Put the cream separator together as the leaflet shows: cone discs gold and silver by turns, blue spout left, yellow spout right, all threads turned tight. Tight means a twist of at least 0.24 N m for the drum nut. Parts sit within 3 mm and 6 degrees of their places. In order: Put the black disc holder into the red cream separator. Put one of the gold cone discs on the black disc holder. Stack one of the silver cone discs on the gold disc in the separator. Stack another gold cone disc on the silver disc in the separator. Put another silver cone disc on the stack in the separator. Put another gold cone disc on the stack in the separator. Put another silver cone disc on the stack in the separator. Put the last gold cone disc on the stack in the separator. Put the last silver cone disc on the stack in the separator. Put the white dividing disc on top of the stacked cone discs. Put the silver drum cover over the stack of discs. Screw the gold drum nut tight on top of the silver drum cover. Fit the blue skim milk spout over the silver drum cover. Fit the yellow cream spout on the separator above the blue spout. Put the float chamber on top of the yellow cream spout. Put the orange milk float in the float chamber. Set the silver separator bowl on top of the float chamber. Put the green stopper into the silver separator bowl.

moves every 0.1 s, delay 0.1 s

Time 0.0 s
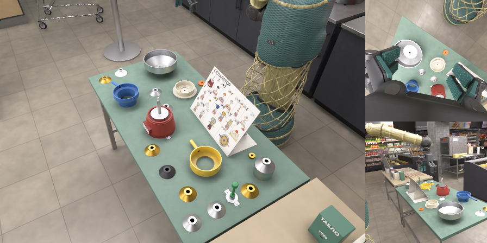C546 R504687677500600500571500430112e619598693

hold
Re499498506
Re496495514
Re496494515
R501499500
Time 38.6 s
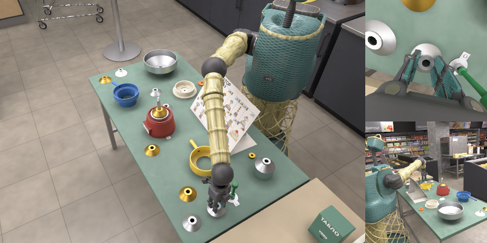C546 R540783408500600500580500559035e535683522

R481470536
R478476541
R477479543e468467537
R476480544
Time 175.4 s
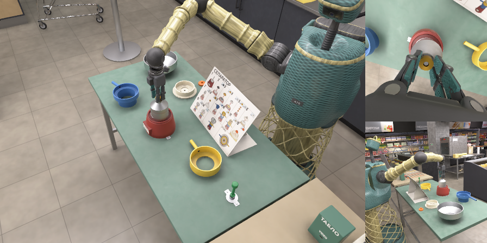C546 R470739533500600500540500408031e523660639

R501499500500552500500e507481492
R501499500500552500500
R501499500500552499500e508478489
R501499500500552499500e509478488
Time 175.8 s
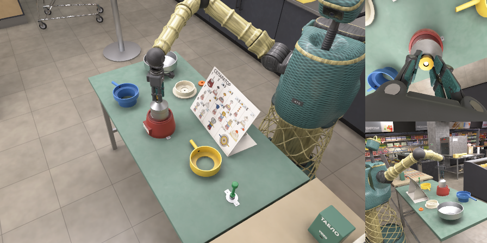C546 R470739533500600500464500407031e526651635

R501499500501552500500e510477486
R501499500501552500500
R501499499501552500500e512473480
R501499499501552500500
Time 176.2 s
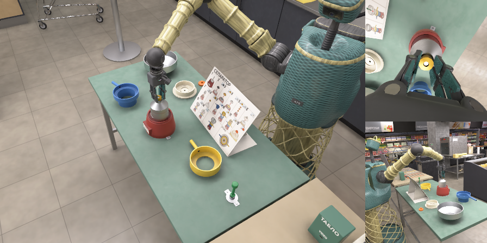C546 R470739533500600499409500459031e531640628

R501499499500552499500e513473477
R501499500500542500500
R501499500501522500500e506489489
R501499499
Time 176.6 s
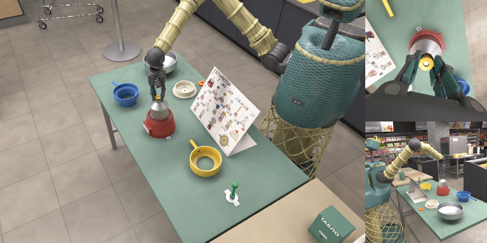C546 R470739533500600500403500524031e535631621

hold
hold
hold
R501499500500500500513
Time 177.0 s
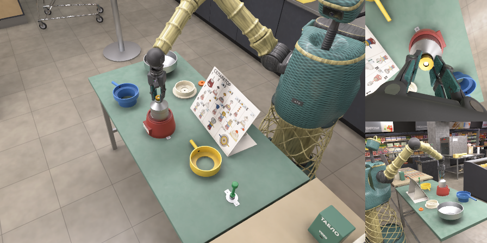C546 R470739533500600500403500526031e535631621

Re502497497
Re504494494
R501499499500499500500
R500500500500497500500
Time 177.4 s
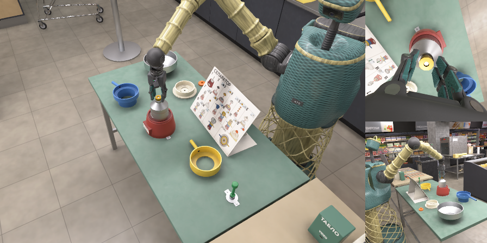C546 R471739533500600500403500525044e536630619

R500500501500480500500
R500500500500460500500e489519519
R501500500500450500500e485527525
R500500500500448500500
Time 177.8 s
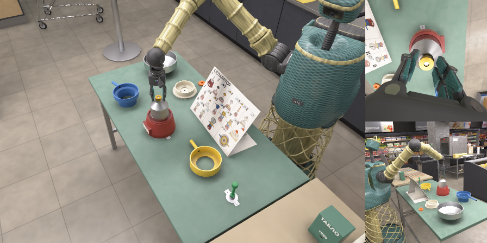C546 R470739533500600500403500477044e532637626

R500500500500448500500e487527520
R501499499500448500500e487529520
R501499500500448500500
R501500500500448500500e490524514
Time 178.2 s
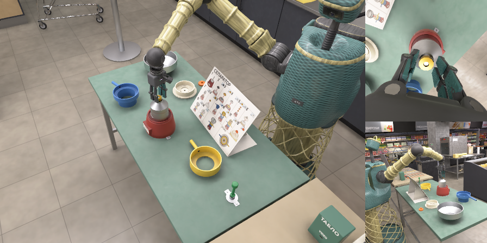C546 R470739533500600500447500415044e527648634

R501500499500448500500
R501500500500448500500e491523511
R500499500500448500500
R500500500500448500500e493520508
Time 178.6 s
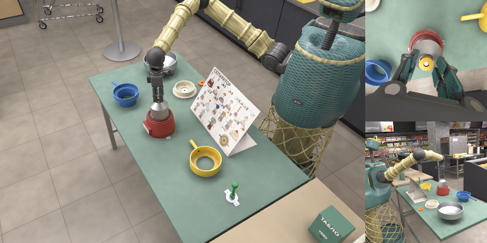C546 R470739533500600500523500403044e523658638

R501499499500448500500
R501500499500448500500e494518507
R501499500500448501500
R501500500500448500500e495516506
